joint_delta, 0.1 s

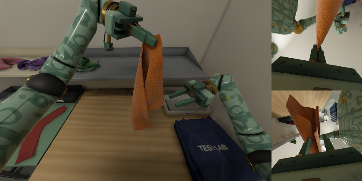R joints 37 37 -10 104 157 -114 -17, 409 -168 332, -21 94 -28, -98 -21 1, 40. L joints 90 10 -40 76 162 -109 -7, 413 -46 556, -50 -80 -34, 85 -53 0, 3. Torso joints 364. Base. Head 0 40. Camera 142 0 611, 76 0 -64, 0 -100 0

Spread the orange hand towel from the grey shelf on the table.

R498493497506489506501500 L500500500499501499500497 B500500500
